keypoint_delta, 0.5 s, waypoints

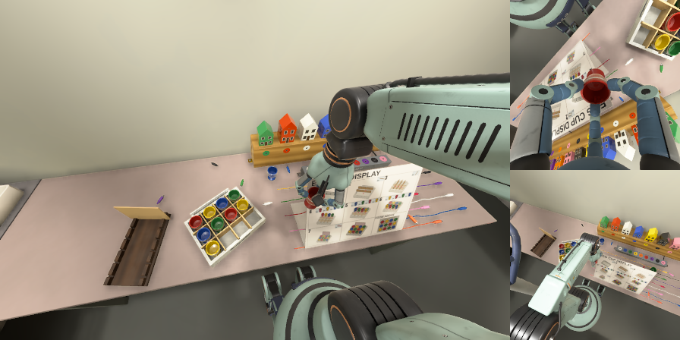R 166 403 222, 2 100 0, -48 1 88, 39, tips 0 -27 146, 25 14 146, -23 14 146. Base. Camera 685, 0 80 60, 100 0 0

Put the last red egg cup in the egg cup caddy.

R323589461485500509510499488t500516494i483489492m518486491 B500500500
